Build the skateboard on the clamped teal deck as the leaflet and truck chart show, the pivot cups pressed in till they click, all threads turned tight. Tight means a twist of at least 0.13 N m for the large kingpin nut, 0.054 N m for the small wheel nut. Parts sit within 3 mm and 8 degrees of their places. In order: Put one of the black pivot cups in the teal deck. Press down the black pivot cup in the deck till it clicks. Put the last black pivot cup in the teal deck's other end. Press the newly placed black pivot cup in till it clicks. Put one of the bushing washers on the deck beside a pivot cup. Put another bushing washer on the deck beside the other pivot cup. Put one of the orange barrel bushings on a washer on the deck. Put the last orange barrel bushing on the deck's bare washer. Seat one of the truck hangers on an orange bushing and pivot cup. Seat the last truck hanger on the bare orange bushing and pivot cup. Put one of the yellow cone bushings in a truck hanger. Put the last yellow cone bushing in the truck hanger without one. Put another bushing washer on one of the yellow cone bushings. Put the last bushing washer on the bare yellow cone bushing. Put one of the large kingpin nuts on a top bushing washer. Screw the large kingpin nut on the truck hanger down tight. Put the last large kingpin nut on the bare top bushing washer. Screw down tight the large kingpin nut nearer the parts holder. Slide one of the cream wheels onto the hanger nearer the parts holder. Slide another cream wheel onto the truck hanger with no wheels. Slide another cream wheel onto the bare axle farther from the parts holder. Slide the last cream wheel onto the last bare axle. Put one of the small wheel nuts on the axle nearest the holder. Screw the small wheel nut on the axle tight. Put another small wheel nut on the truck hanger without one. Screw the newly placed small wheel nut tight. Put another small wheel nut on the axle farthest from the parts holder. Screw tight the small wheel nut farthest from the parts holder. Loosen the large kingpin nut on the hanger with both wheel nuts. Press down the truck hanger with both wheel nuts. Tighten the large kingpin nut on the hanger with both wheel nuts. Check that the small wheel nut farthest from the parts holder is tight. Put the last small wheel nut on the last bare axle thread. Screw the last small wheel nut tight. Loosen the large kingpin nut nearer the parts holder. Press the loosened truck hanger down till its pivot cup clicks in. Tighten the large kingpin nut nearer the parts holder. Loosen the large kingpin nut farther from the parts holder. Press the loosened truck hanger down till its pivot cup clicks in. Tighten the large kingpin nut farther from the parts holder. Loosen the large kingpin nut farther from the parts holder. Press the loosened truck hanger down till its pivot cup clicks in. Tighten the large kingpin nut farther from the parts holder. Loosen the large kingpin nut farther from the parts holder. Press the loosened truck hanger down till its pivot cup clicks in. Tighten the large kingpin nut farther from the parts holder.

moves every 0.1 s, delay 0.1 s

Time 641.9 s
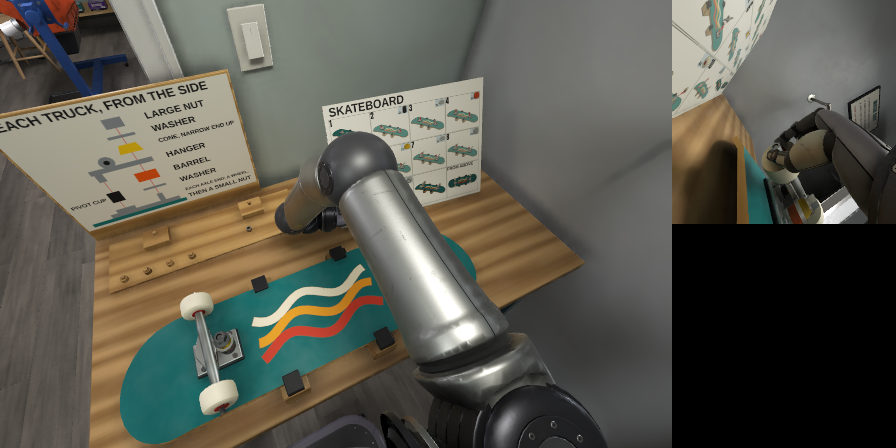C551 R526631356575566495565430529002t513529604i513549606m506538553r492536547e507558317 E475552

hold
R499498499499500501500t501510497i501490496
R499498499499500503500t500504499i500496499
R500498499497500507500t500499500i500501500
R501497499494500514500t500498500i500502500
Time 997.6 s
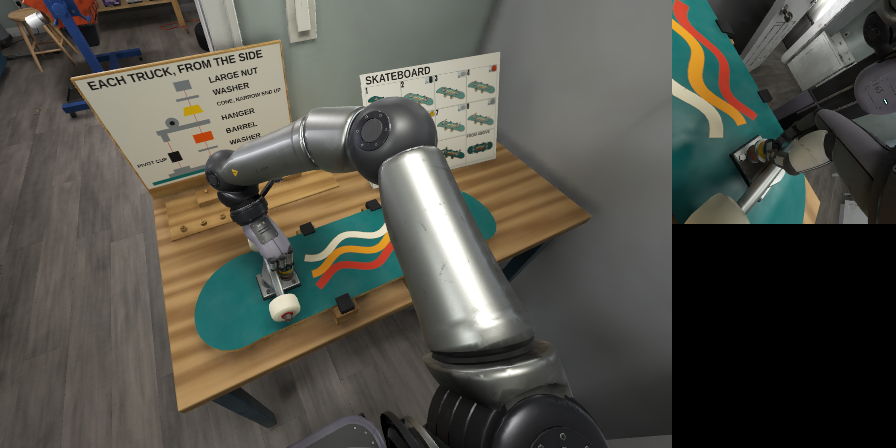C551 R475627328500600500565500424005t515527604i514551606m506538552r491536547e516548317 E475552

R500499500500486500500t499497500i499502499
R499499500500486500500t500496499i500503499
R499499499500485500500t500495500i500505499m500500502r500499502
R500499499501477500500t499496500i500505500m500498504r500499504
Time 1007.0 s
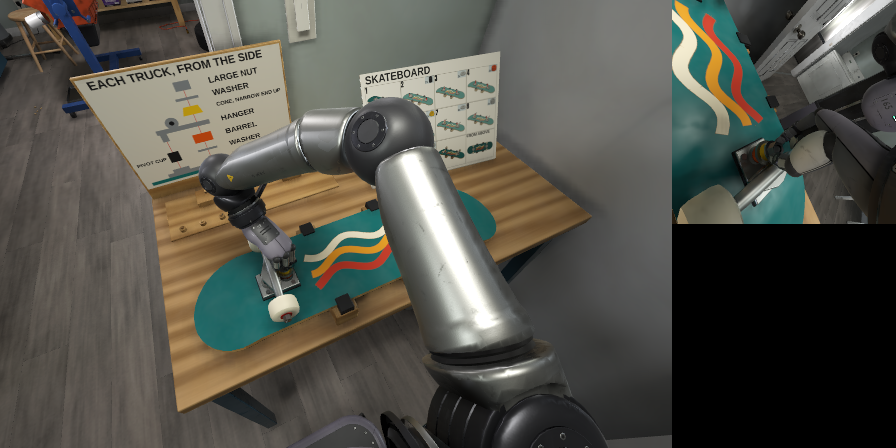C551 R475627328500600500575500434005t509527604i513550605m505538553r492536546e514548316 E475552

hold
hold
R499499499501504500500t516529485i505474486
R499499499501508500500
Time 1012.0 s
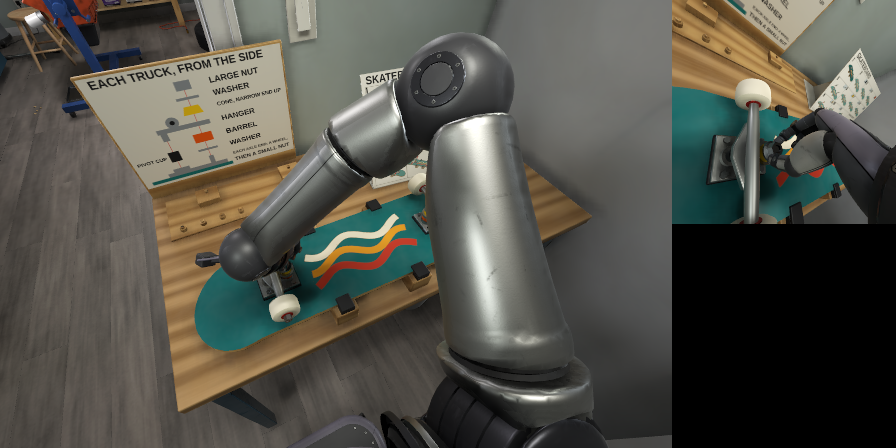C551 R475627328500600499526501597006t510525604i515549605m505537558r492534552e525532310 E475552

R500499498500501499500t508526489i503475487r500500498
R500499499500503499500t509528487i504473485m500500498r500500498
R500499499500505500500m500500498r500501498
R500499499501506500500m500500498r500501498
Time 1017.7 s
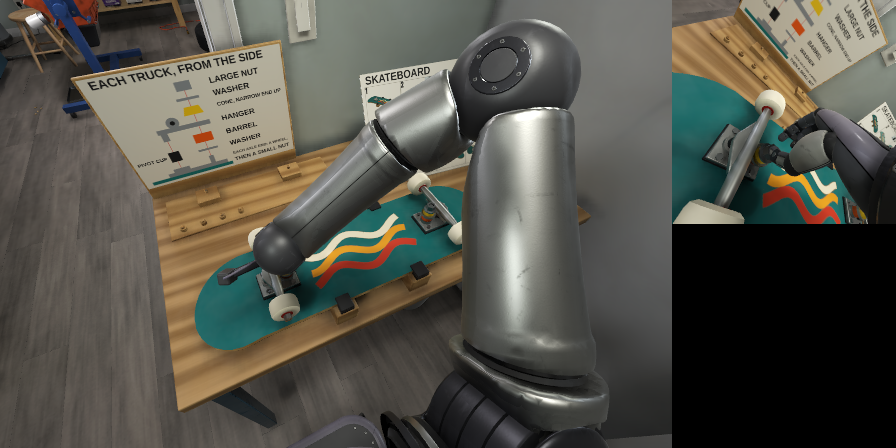C551 R475625329499600500479500598004t514532601i512560605m506536562r492534555e535529310 E475552

Rt495473504
R502508497500500499500t496477503
R500503499501501500500t501503500
R500502498t503512499
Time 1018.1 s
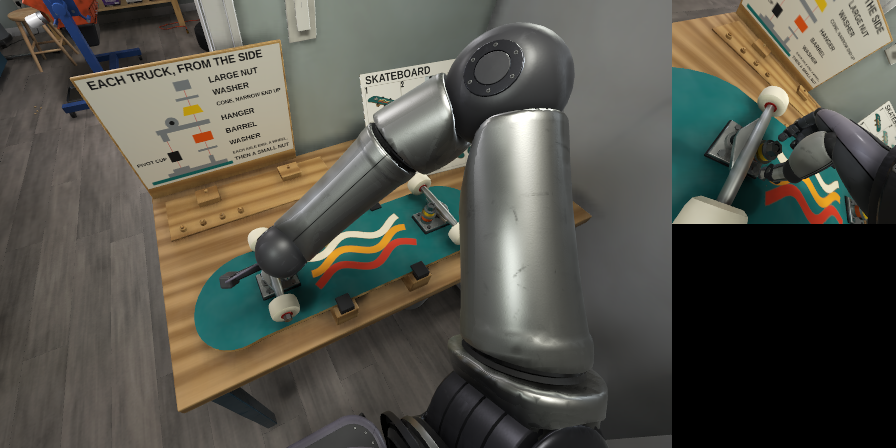C551 R475627328500600499479501598030t510506605i512560605m506536562r492534556e534530310 E475552

Rt503513499
hold
hold
R499500499500501500500t500504500i500497500
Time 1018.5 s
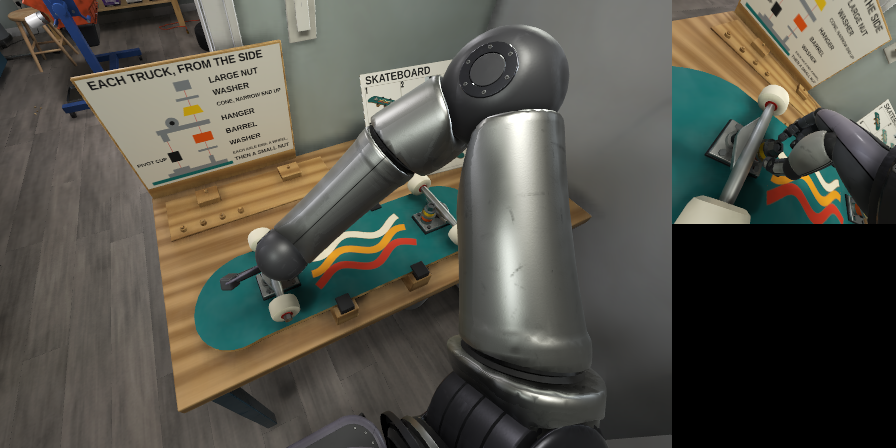C551 R475628328500600500480500598017t512519604i512560605m506536562r492534556e534531311 E475552

hold
R499500499500502500500t500503500i500497500
R499500499500502499500t500504500i500497500
R500500499500502499500t500504500i500497500
R500500500500504500500t500504500i500497500
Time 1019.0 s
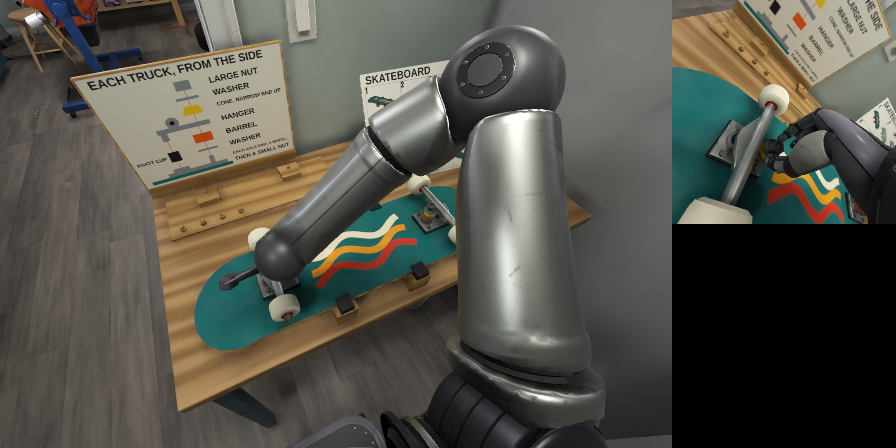C551 R475628328500600500481500598012t513522604i512557605m506536562r492534556e533531311 E475552

R500500500500513500500t500499500i500496500
R500500500500523500500i500496500
R499500499500532500500t500506499i500496499
R499500498500535500500t501510498i501495498m500500499r500500499
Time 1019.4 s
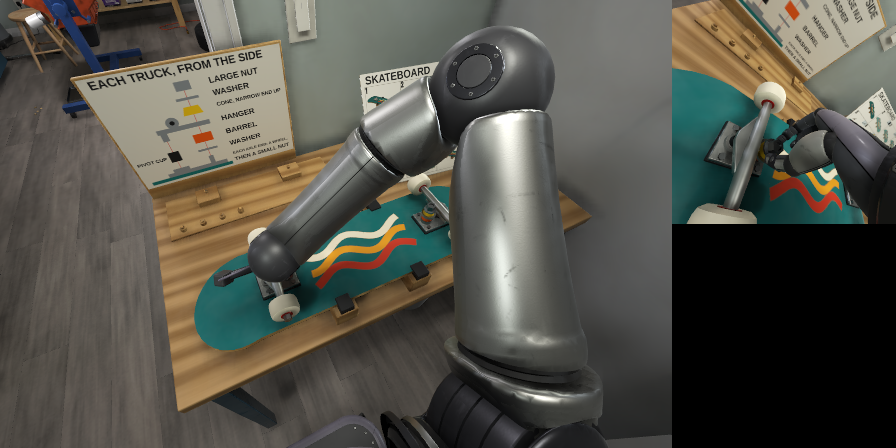C551 R475628328500600500494500600010t512523605i513554605m506536562r492534556e530531311 E475552

R499500498500527500500i501494498m500500498r500500498
Rt502509498i501493498
Ri501491498m500500497r500500498
Rt503510497i501490497r500500498
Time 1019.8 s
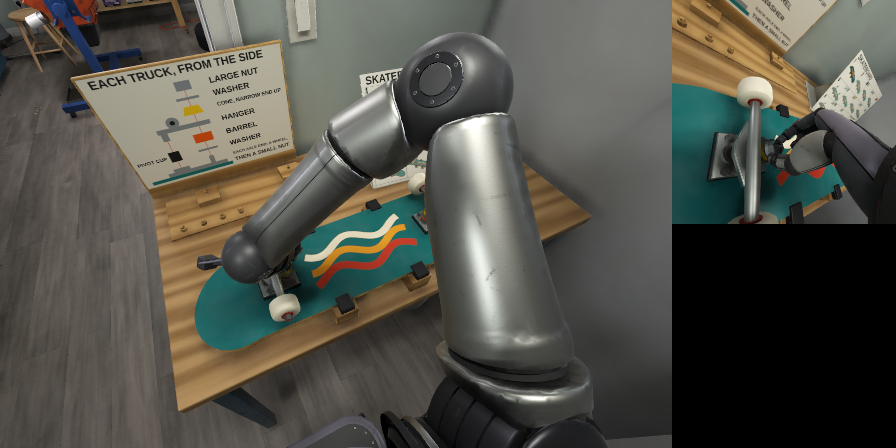C551 R475628328500600499525501597006t511526604i513553605m506537561r492534554e524532311 E475552

Rt504511497i502489497m500500498
Rt504513496i502488496m500500498r500501498
Rt503510497i501490497
R499500499500495500500t501504499i500496499m499500500r500500501
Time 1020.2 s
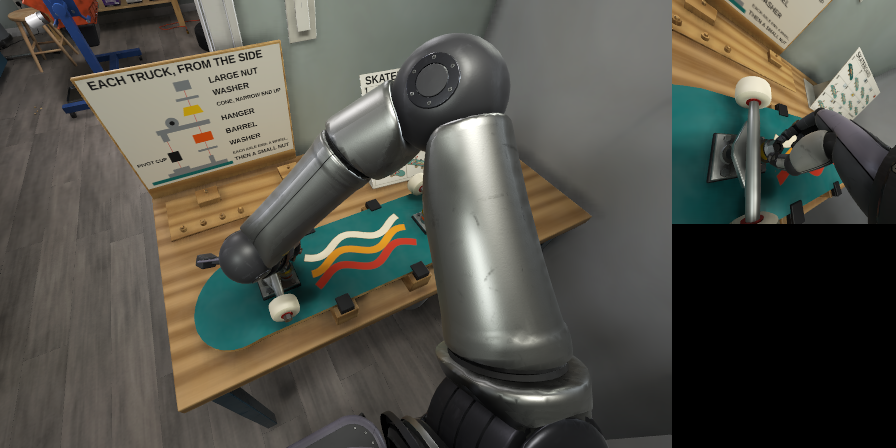C551 R475628328500600500527500596006t511527604i513552605m506537558r492534552e524532310 E475552

R499500500500491500500t500499500i500501500m500500501r500499501
R499500500500487500500t500498500i500502500
R499500500500485500500t500496500i500503500
R499500499500485500500t500496500i500504500
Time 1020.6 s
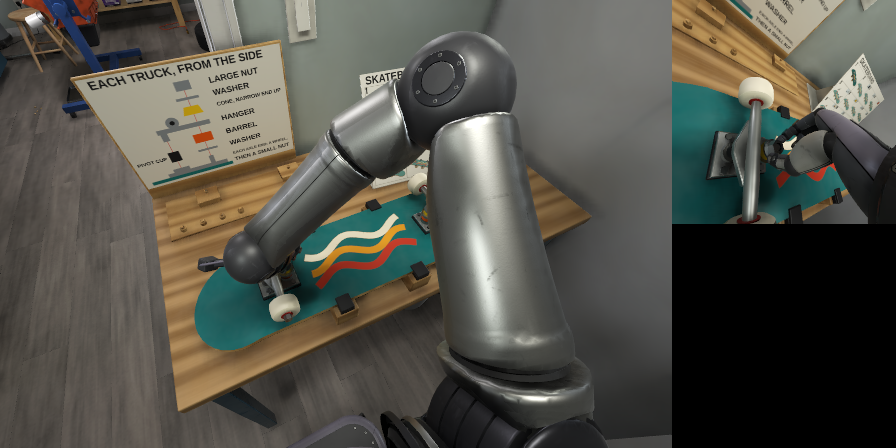C551 R475628328500600500519501598008t511525604i513554605m506537559r492534552e525532310 E475552

R500499499500487500500t501494500i500506500m500500502r500500501
R500498499500491500500t502495500i500504500r500500502
Rt502497500r500500503
Rm499500502
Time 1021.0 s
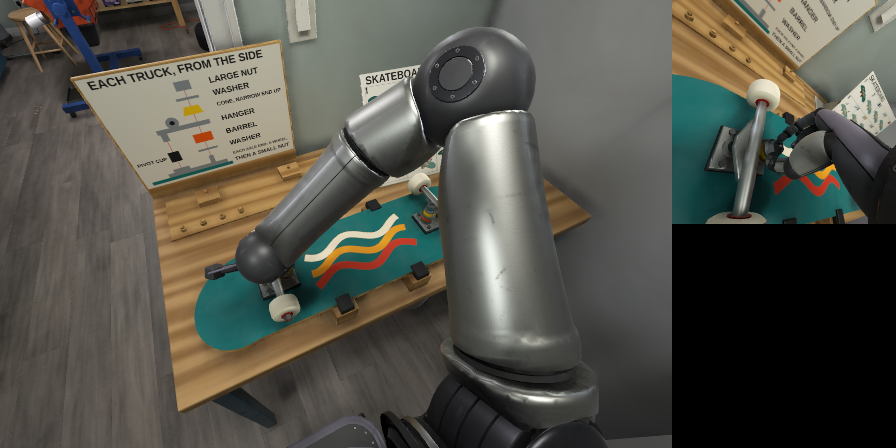C551 R475628328500600499504501600016t511520604i513559605m506537560r492534553e528531310 E475552

hold
hold
R499487499m500500501e507495498
R499475500501501500500e512489493
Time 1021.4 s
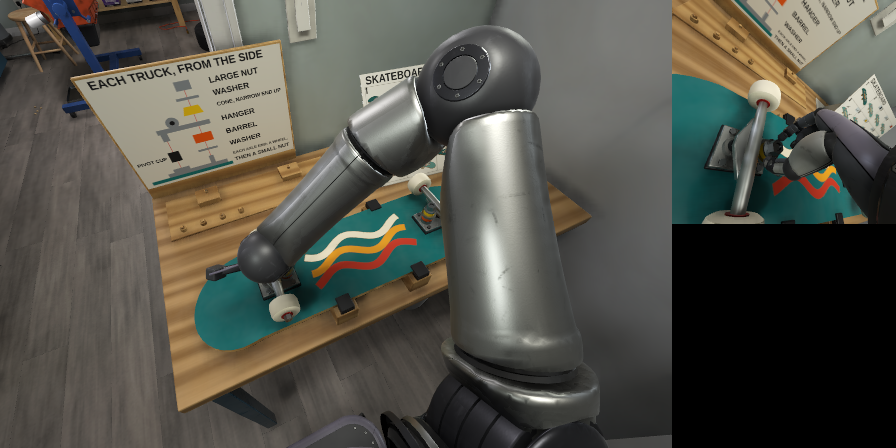C551 R475628328500600499502501600017t512519604i513560605m505536562r492534555e529531310 E475552

R497471501501508500500
R494478503500516500500
R489487507500527499500
R485493510500535499500
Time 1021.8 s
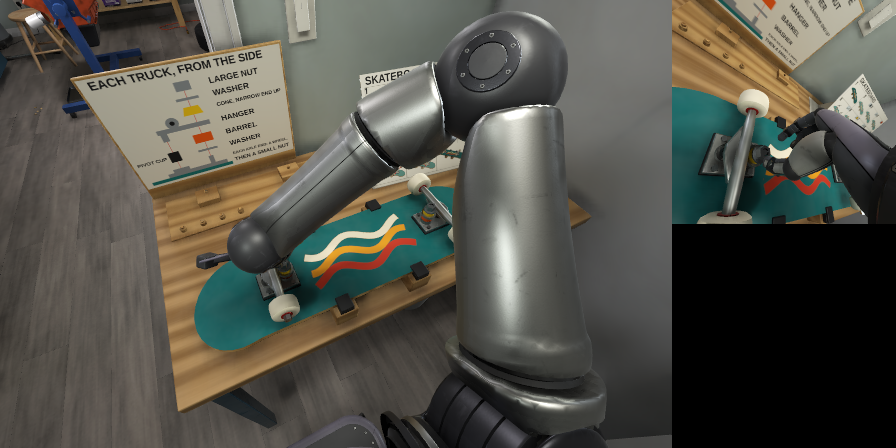C551 R475620329500600500510500600017t512519604i513560605m505536562r492534555e530528308 E475552

R484496511500540500500
R484497511500541500500
R484498510500541500500
R484499510500541500500
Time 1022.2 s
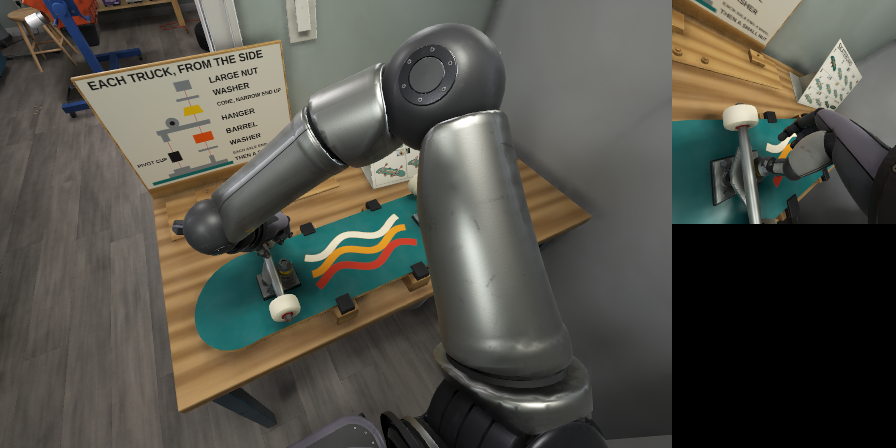C551 R470618333500600500550500587017t512519604i513560605m505536562r492534555e520530308 E475552

R484500510500541500500
R485502510500538500500
R489513507500527500500
R494522503500515500500
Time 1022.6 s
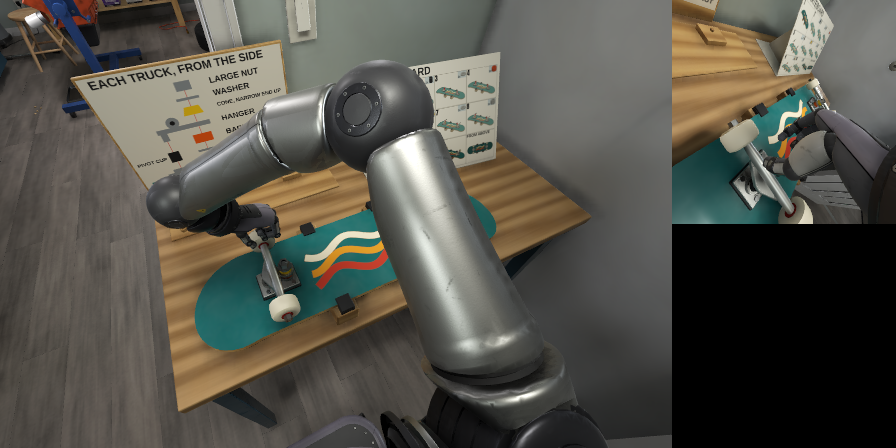C551 R465618336500600499584500554017t513519604i513560605m505536562r492534555e509537309 E475552

R498521500
R500512499
hold
R501500499501500500500
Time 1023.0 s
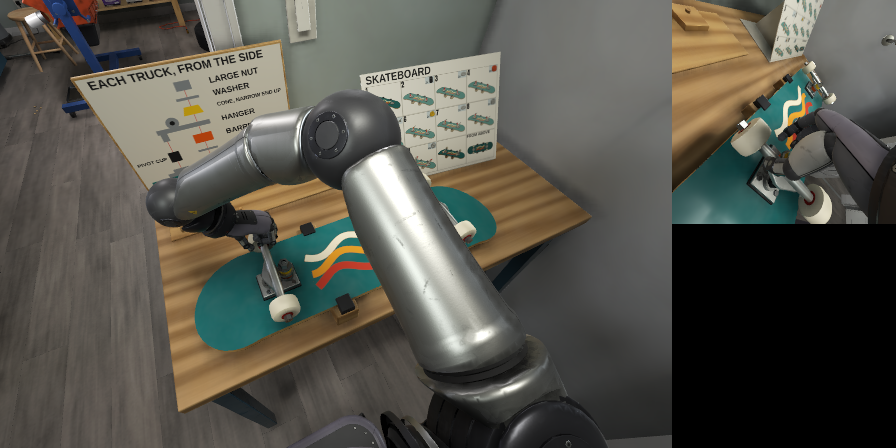C551 R464624337500600499590500543017t513519604i513560605m505536562r492534555e505543310 E475552

hold
hold
hold
R500508499
R501516499
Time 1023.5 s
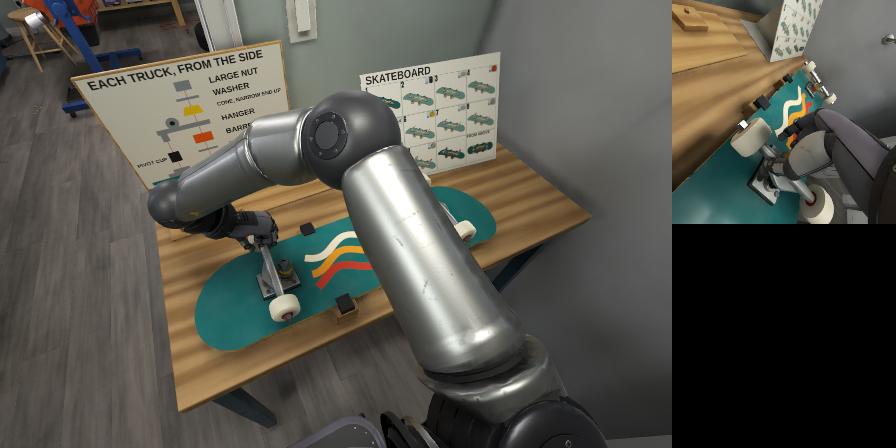C551 R464625337500600500591500543017t513519604i513560605m505536562r492534555e505543310 E475552

R500519498
R497515498
R496509497
R496504497
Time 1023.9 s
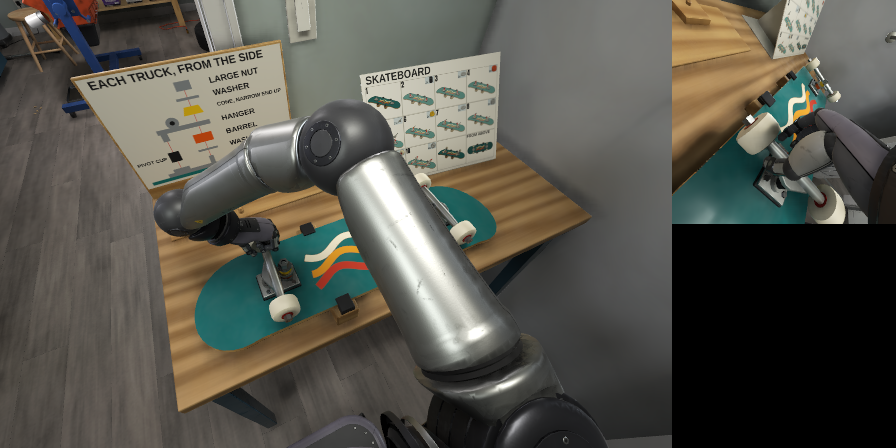C551 R464630337500600500590500543017t513519604i513560605m505536562r492534555e503546310 E475552

hold
hold
hold
R499499499
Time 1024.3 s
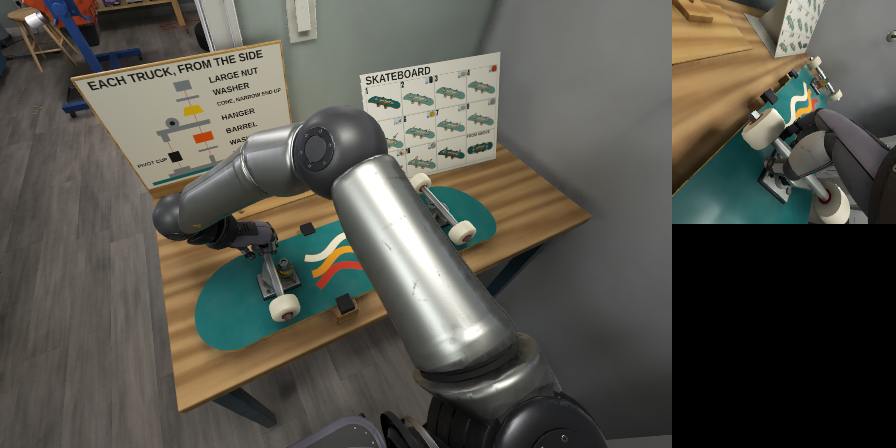C551 R463631337500600500590500543017t513519604i513560605m505536562r492534555e502547310 E475552

hold
R499499498
hold
hold
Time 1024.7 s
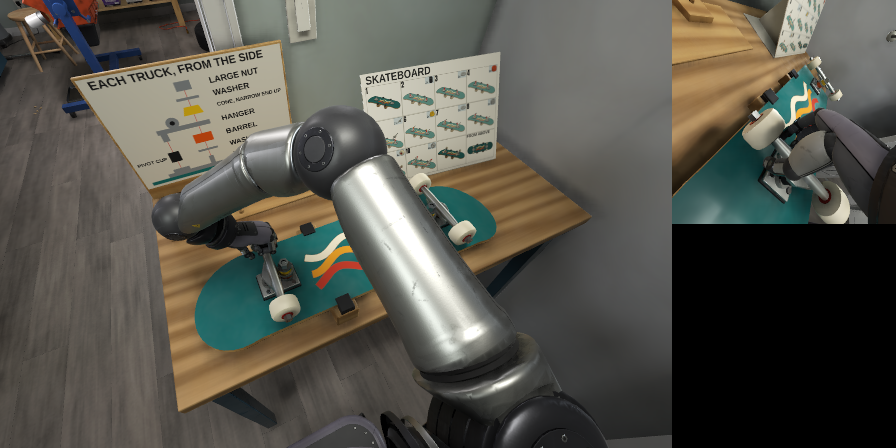C551 R462631337500600500590500543017t513519604i513560605m505536562r492534555e502547310 E475552

R499499499
hold
hold
R499499498i499499500
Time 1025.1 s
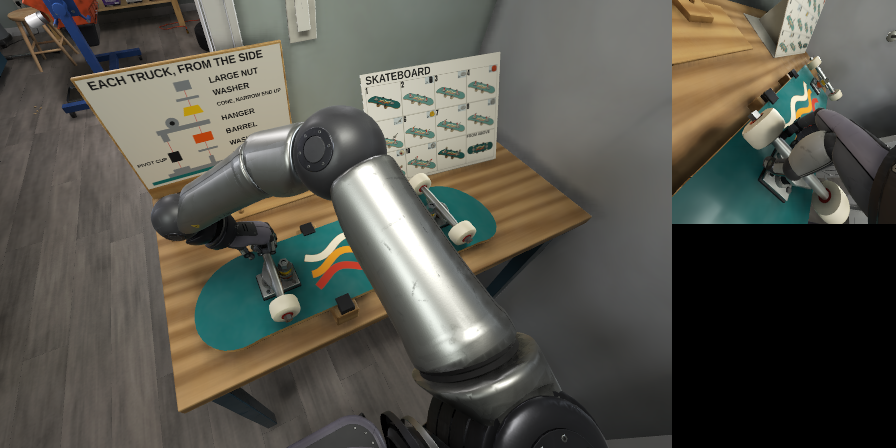C551 R462631336500600500590500543018t513519604i513560605m505536562r492534555e502547310 E475552

Ri499498500
hold
hold
Ri500497500
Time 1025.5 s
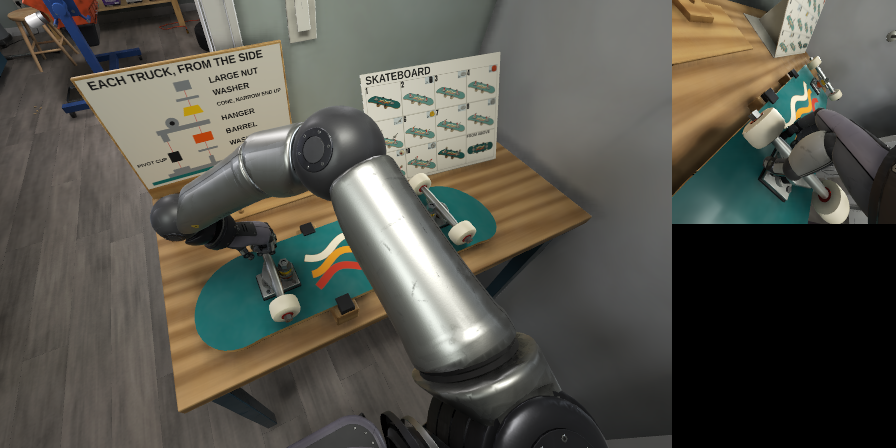C551 R462631336500600500590500543018t512519604i512561605m505536562r492534555e502547310 E475552

hold
R499499498i501497500
hold
Ri501496500
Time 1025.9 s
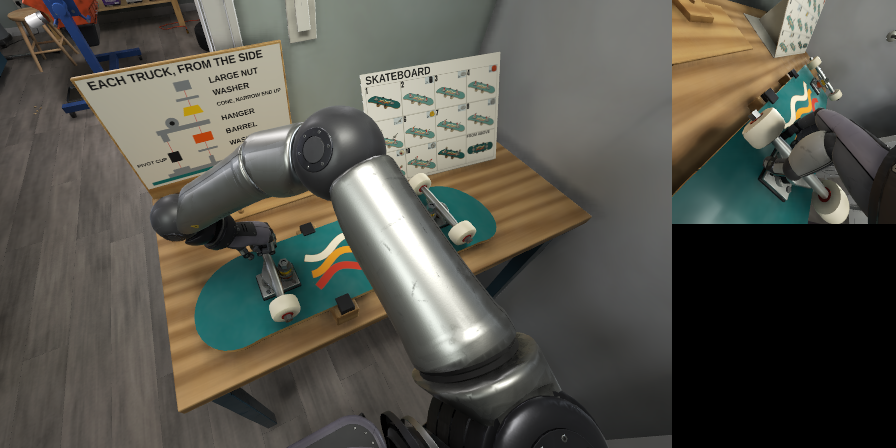C551 R462631336500600500590500543018t512519604i512561606m505536562r492534555e502547310 E475552

hold
hold
Ri500496499
hold
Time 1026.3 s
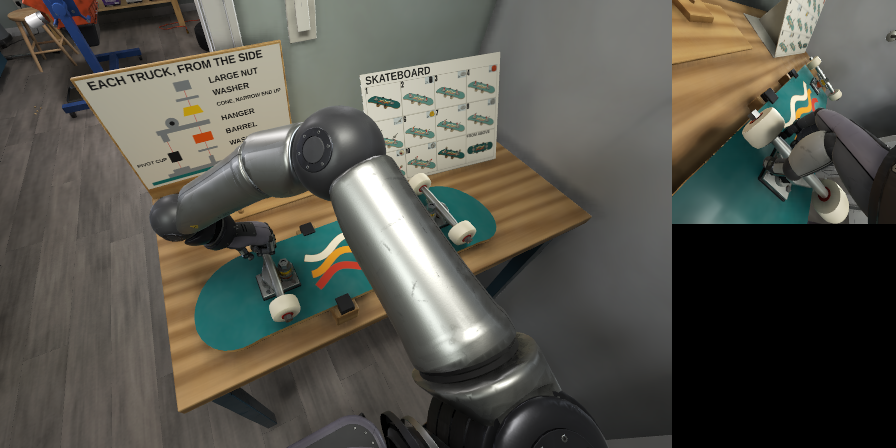C551 R462631336500600500590500543018t512519604i513561606m505536562r492534555e502547310 E475552

Ri500496499
hold
R498499498i500495499
hold
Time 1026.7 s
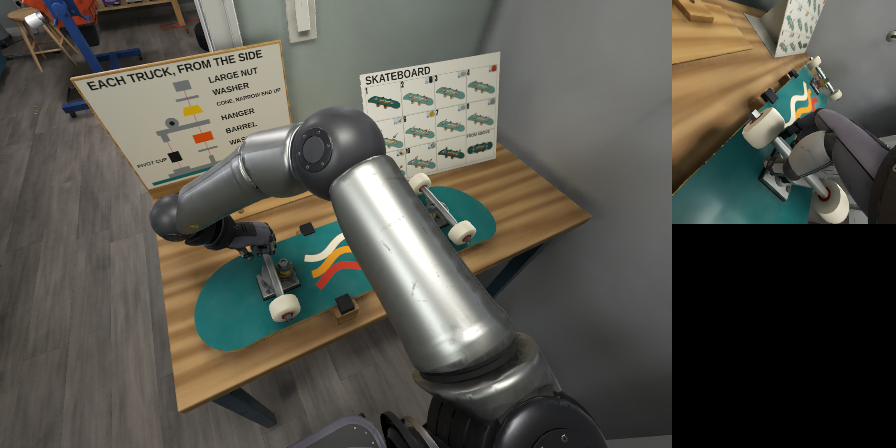C551 R462631336500600500590500543018t512519604i513560606m505536562r492534555e502547310 E475552

hold
hold
hold
Ri500494498
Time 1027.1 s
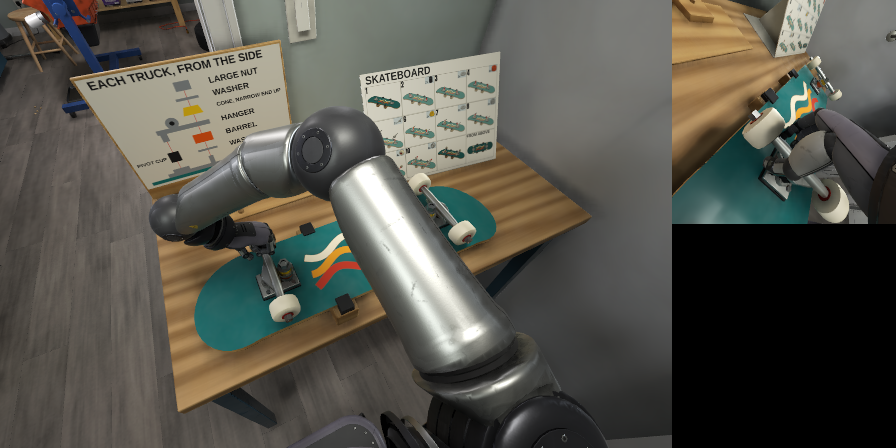C551 R462631336500600500590500543018t512519604i512561606m505536562r492534555e501547310 E475552

hold
Ri501494498
R498499498i501494499
hold
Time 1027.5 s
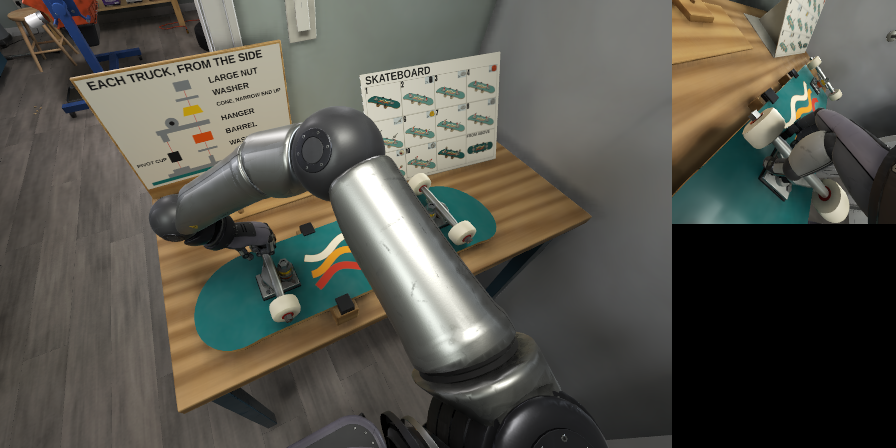C551 R462631336500600500590500543017t512519604i512560605m505536562r492534555e501547310 E475552

hold
hold
Ri501493499
R501498499
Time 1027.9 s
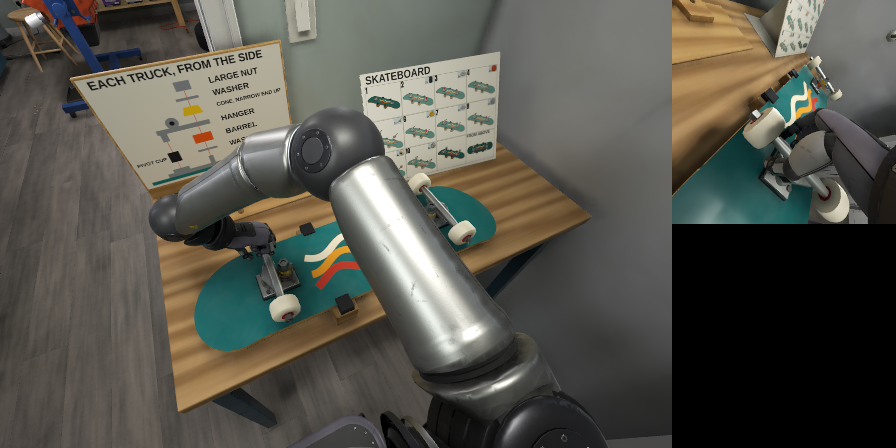C551 R462631336500600500590500543018t512519604i512561605m505536562r492534555e501547310 E475552

R506496501
R508490502i500493499
R507480502i500494499
R504470501
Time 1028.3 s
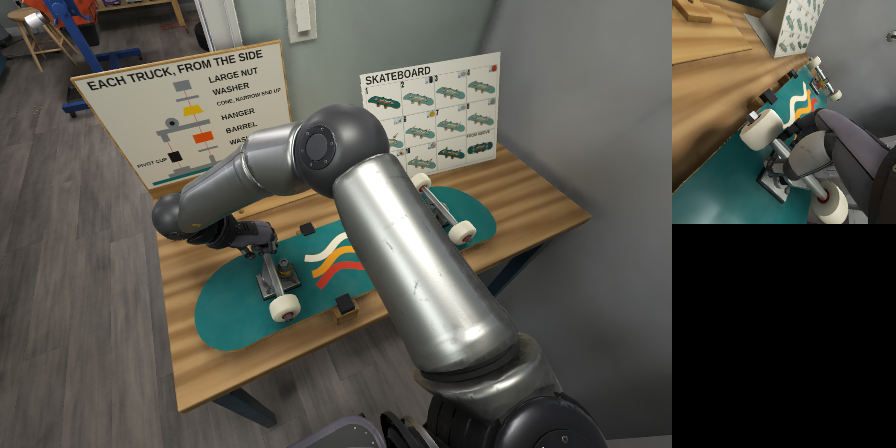C551 R463630336500600500590500543016t512519604i513557605m505536562r492534555e503546310 E475552

R501460500i500503501
R500462499i500505501
R500474499
hold
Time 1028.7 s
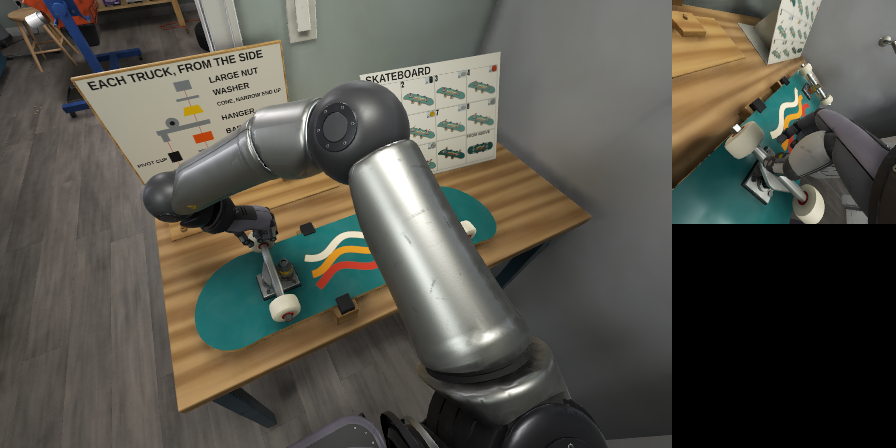C551 R464619337500600500590500543016t513519604i513557605m505536562r492534555e507540309 E475552

hold
hold
hold
B500501500
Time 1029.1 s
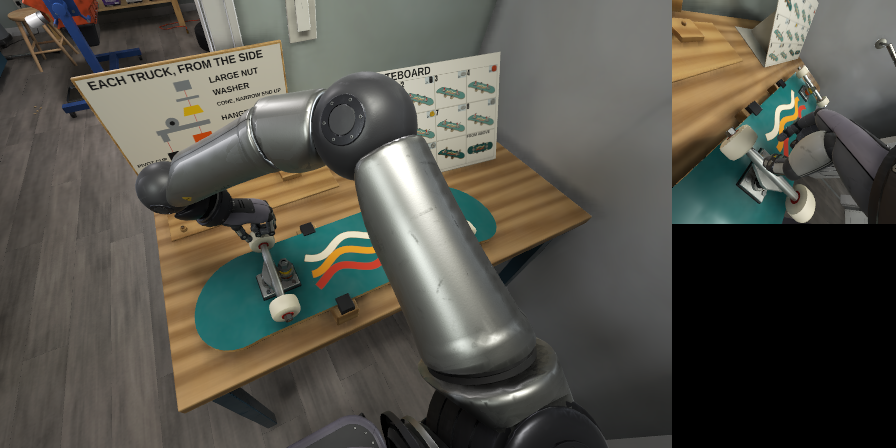C551 R464616337500600500590500543017t513519604i513559605m505537562r492534555e507538309 E475552

B496506500
B490516500
B483529500
B477540500
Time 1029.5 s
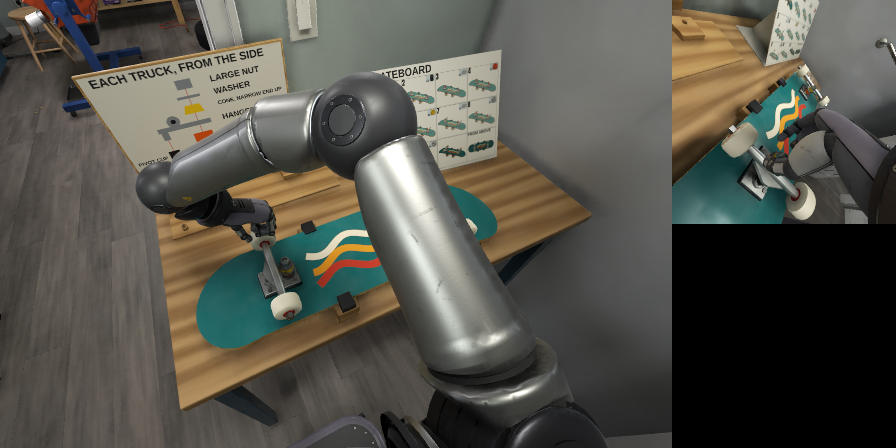C552 R464616337500600499590501543017t513519604i513559605m505537562r492534555e506538307 E475552

B472548499
B469553499
B468555500
B469555500
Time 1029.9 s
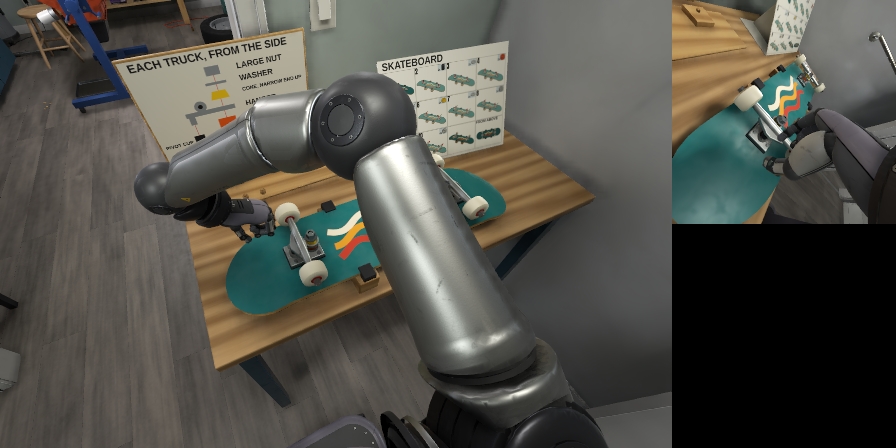C551 R464616337500600500590500543017t513519604i513559605m505537562r492534555e507538308 E475552

B471551500
B474544499
B479535499
B486525500
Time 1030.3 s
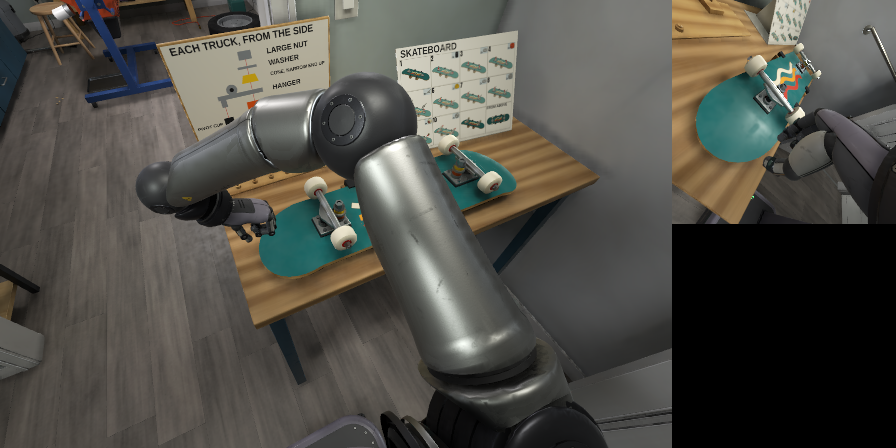C551 R465616337500600500590500543017t513519604i513559605m505537562r492534555e508538309 E475552

B493512500
hold
hold
hold
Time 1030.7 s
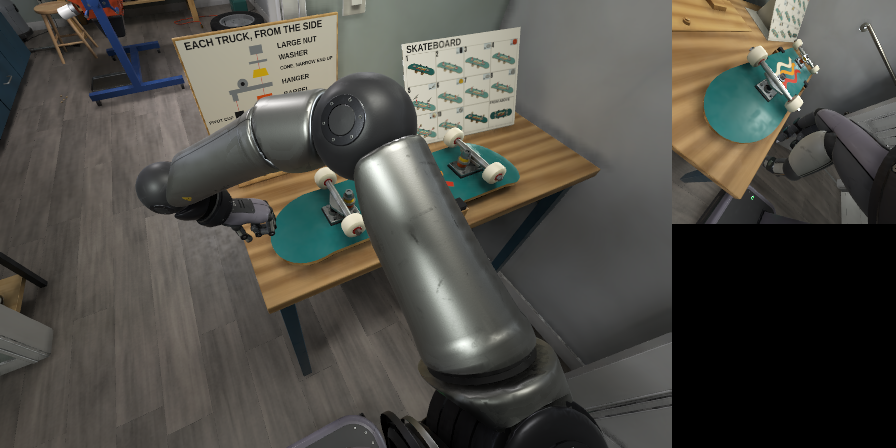C551 R465616337500600500590500543017t513519604i513559605m505537562r492534555e508538309 E475552

hold
hold
hold
hold
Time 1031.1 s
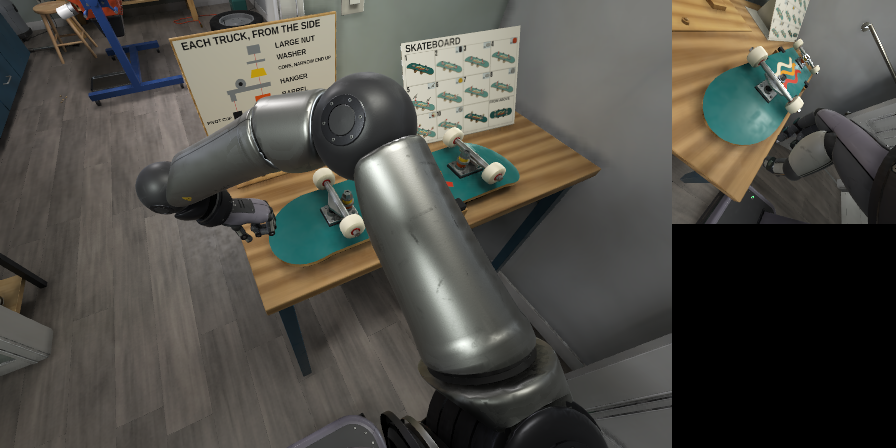C551 R464616337500600500590500543017t513519604i513559605m505537562r492534555e507538309 E475552

R505500512497492490500
R509501523494483480500
R512503533492476473500
R513504535491474470500
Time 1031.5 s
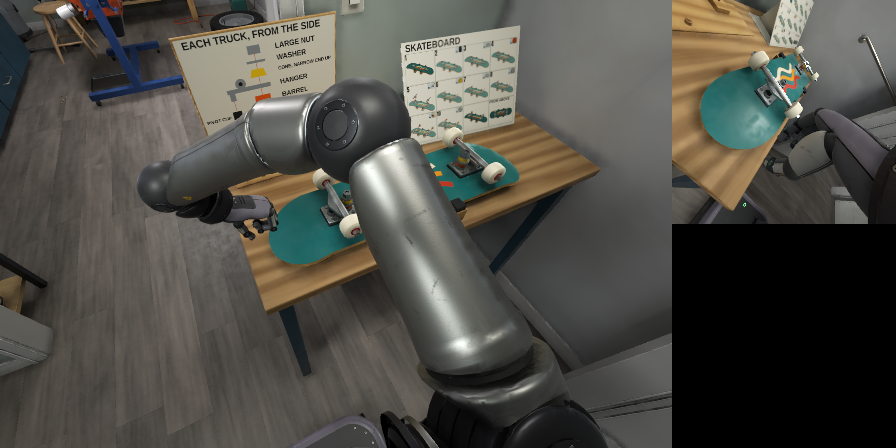C551 R466616340509600498587494549017t513519604i513559605m505537562r492534555e505540309 E475552

R514504536491473470500
R515503535491473470500
R515503535491473470500
R515504534491473469500
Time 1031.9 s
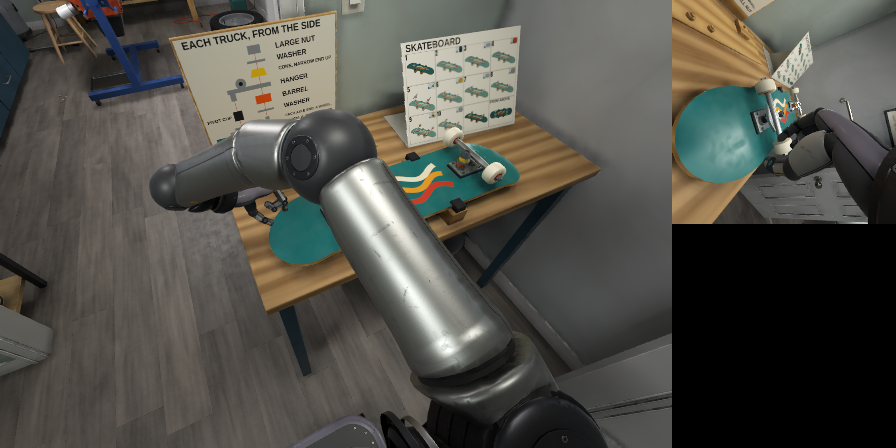C551 R471618352543590495562474574017t513519604i513559605m505537562r492534555e499548309 E475552

R515505534491473469500
R516505533491472470500
R516505533491473470500
R517505532491473470500
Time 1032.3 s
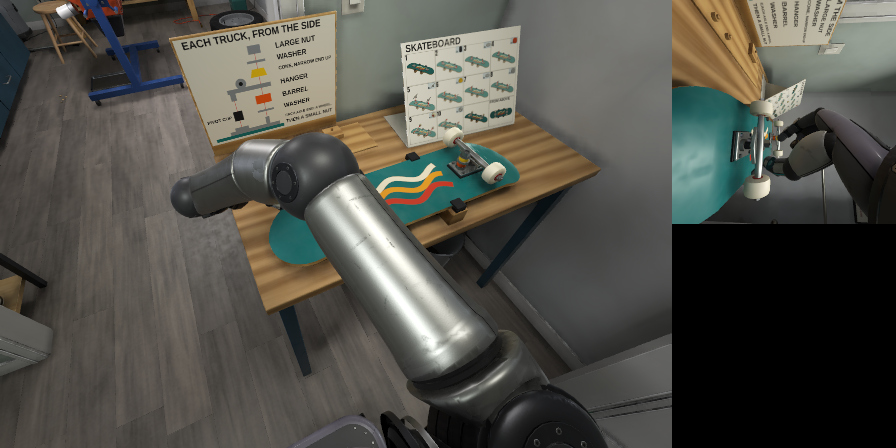C551 R477619364572570505526468591017t513519604i513559605m505537562r492534555e496554309 E475552

R515506530492475472500
R514509526493478476500
R510518518495484483500
R506527510497491490500
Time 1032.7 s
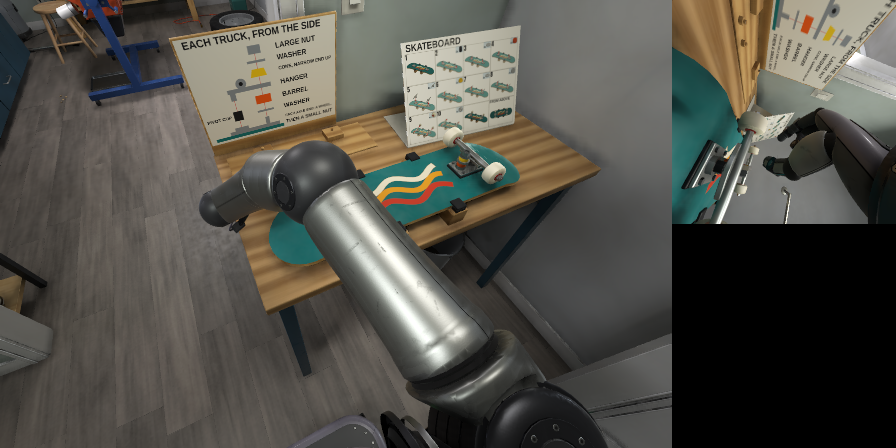C551 R483620376587545522488475596017t513519604i513559605m505537562r492534555e496556310 E475552

R502524503
hold
hold
hold
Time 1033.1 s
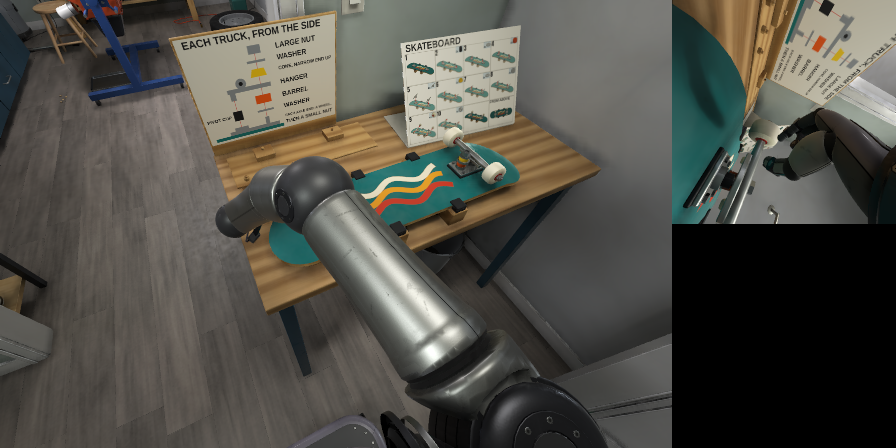C551 R485627378588538528479479595017t513519604i513559605m505537562r492534555e495562310 E475552

hold
R500476499
R500452499
R500433499
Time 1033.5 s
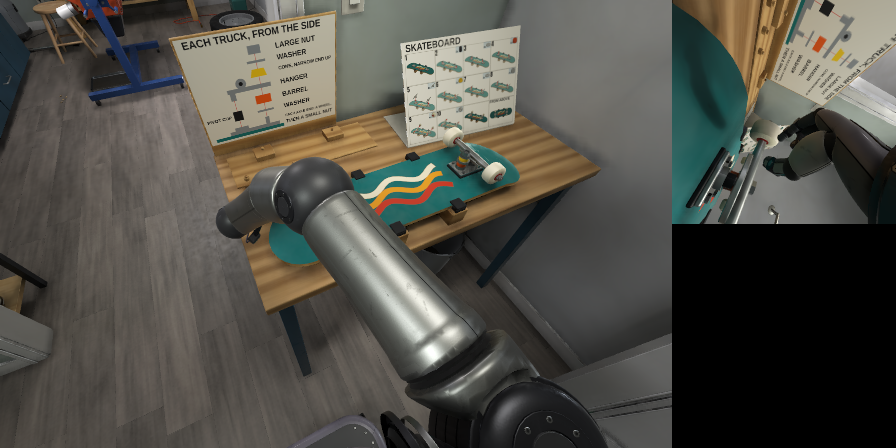C551 R485626378588538528478479595017t513519604i513559605m505537562r492534555e495562310 E475552

R501432498
R500450498
R500473499
hold
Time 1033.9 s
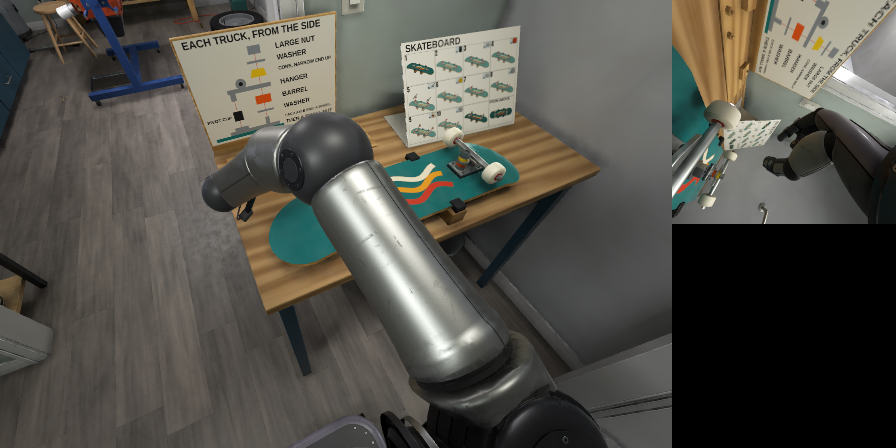C551 R485606379588538529478478595017t513519604i513559605m505537562r492534555e499546308 E475552

hold
hold
hold
B501498500
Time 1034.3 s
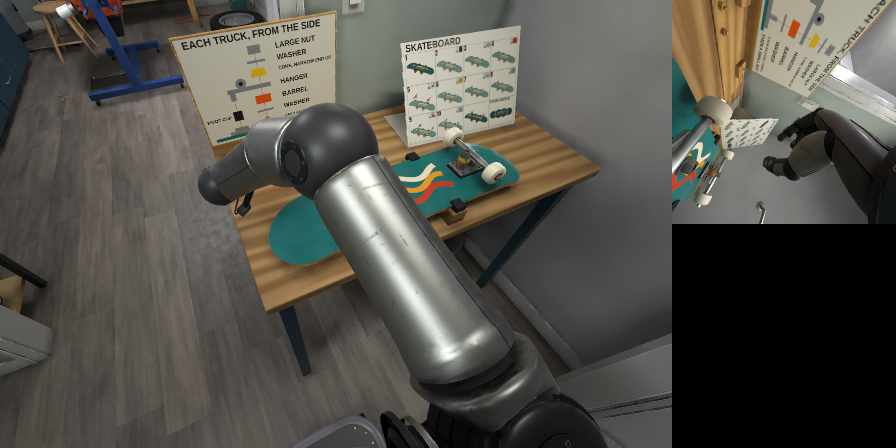C551 R485604379588538528479479595017t513519604i513559605m505537562r492534555e500545308 E475552

B503491500
B505482500
B508472500
B511463500
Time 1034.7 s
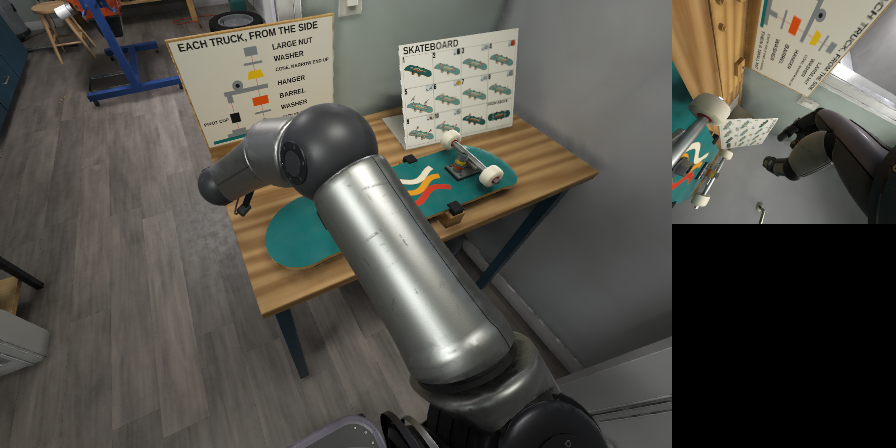C551 R485603379588538528479479595017t513519604i513559605m505537562r492534555e499545307 E475552

B514455500
B516448500
B518442500
B519438500
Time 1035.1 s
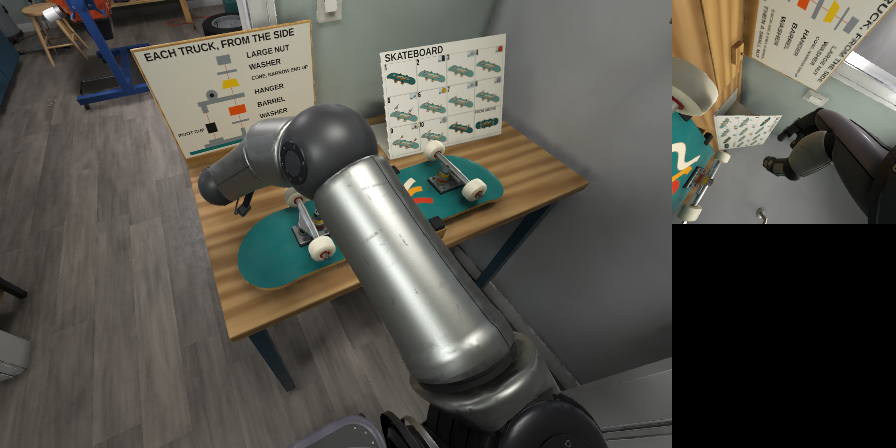C551 R485604379588538528479479595017t513519604i513559605m505537562r492534555e498545306 E475552

B520435500
B520433500
B521432500
B520433500
